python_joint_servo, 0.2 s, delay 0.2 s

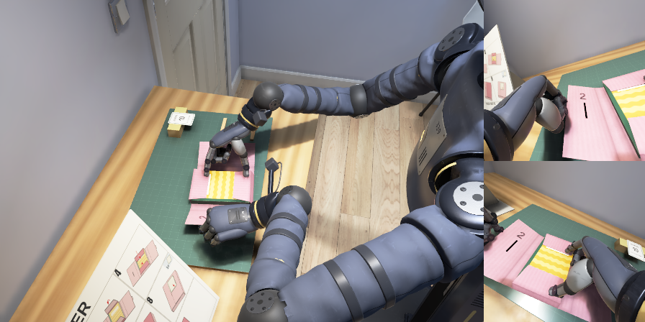R joints 35 19 -39 100 39 -71 37, 551 -2 43, -12 41 -91, 96 28 0, 60, tips 17 -5 124, 15 96 126, 6 43 74, -10 40 66, -22 39 60. L joints 76 43 -110 125 7 -93 129, 520 175 46, 44 -5 -90, -80 -48 -36, 0, tips 21 -44 80, 17 -48 125, 6 -44 75, -10 -40 66, -23 -38 60. Torso joints 688. Base. Camera 269 675 872, 22 -64 -73, -95 -32 -1
right.servo_j([0.618, 0.329, -0.683, 1.747, 0.689, -1.238, 0.649])
right.gripper.move(0.060)
right.move_thumb(0.017, -0.005, 0.124)
right.move_index(0.015, 0.096, 0.126)
right.move_middle(0.006, 0.043, 0.074)
right.move_ring(-0.010, 0.040, 0.066)
right.move_little(-0.022, 0.039, 0.060)
left.servo_j([1.326, 0.758, -1.917, 2.178, 0.114, -1.626, 2.247])
left.gripper.move(0.000)
left.move_thumb(0.021, -0.044, 0.080)
left.move_index(0.017, -0.048, 0.125)
left.move_middle(0.006, -0.044, 0.075)
left.move_ring(-0.010, -0.040, 0.066)
left.move_little(-0.023, -0.038, 0.060)
torso.move(0.688)
base.move(0.000, 0.000, 0.000)

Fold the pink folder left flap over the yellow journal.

right.servo_j([0.612, 0.330, -0.684, 1.748, 0.681, -1.232, 0.652])
right.gripper.move(0.059)
right.move_thumb(0.016, -0.005, 0.124)
right.move_index(0.015, 0.094, 0.126)
right.move_middle(0.007, 0.043, 0.075)
right.move_little(-0.021, 0.039, 0.060)
left.servo_j([1.338, 0.783, -1.846, 2.228, 0.087, -1.544, 2.316])
left.move_index(0.017, -0.048, 0.124)
left.move_middle(0.006, -0.044, 0.074)
left.move_little(-0.022, -0.039, 0.060)
